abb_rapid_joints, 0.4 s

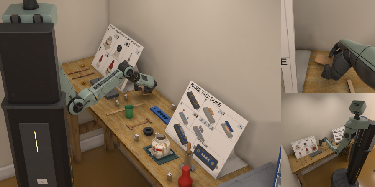R joints 53 15 96 0 -68 37, 497 -482 33, 40 6 -91, 15 -99 0, 19, tips 22 29 129, 23 82 131, 8 52 81, -13 49 72. Torso joints 595. Base. Camera -1758 -462 1366, 86 0 -52, 0 -100 0
MoveAbsJ [52.6,15.2,96.0,-0.4,-67.9,36.9], vmax, fine, tool0;
g_MoveTo 19.2;
Set_thumb [22.5,28.9,129.0];
Set_index [22.7,82.1,130.7];
Set_middle [7.9,52.5,81.0];
Set_ring [-13.1,49.4,72.0];
Set_torso [595.2];
Set_base [0.0,0.0,0.0];

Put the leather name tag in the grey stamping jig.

MoveAbsJ [55.0,16.3,110.9,5.4,-84.2,30.3], vmax, fine, tool0;
g_MoveTo 4.5;
Set_thumb [22.7,36.2,126.4];
Set_index [23.7,73.4,127.8];
Set_middle [7.9,53.6,76.8];
Set_ring [-13.1,50.5,69.0];
Set_base [-0.1,0.0,0.0];
